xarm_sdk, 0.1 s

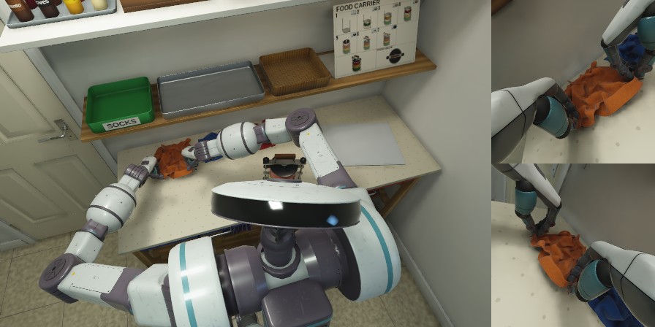R 760 175 846, 3 1 -100, 88 47 3, 0, tips 22 51 152, 30 68 154, 6 65 152. L 762 364 847, 12 -1 -99, -98 14 -12, 0, tips 21 -54 150, 30 -69 154, 6 -67 152. Base. Camera -127 113 2036, 56 -14 -81, -27 -96 -2
right.set_servo_cartesian([760.3, 174.5, 845.9, 178.1, 0.1, 118.0])
right.set_gripper_position(0)
right.move_thumb(22.2, 50.9, 151.8)
right.move_index(30.0, 68.2, 154.3)
right.move_middle(5.8, 65.2, 151.9)
left.set_servo_cartesian([761.9, 363.7, 846.5, -173.1, 0.5, -98.3])
left.set_gripper_position(0)
left.move_thumb(21.4, -54.0, 150.2)
left.move_index(30.2, -68.8, 153.6)
left.move_middle(6.4, -66.7, 152.0)
base.move(0.0, 0.0, 0.0)

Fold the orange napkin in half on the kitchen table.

right.set_servo_cartesian([732.5, 171.2, 849.9, 177.2, 0.8, 114.0])
right.move_thumb(23.9, 71.6, 143.5)
right.move_index(29.1, 52.0, 147.3)
right.move_middle(6.4, 62.5, 150.7)
left.set_servo_cartesian([739.9, 369.3, 851.5, -174.0, 0.9, -105.8])
left.move_thumb(23.7, -69.9, 143.3)
left.move_index(29.3, -54.3, 147.6)
left.move_middle(6.5, -63.9, 150.5)
base.move(0.0, -0.2, 0.0)
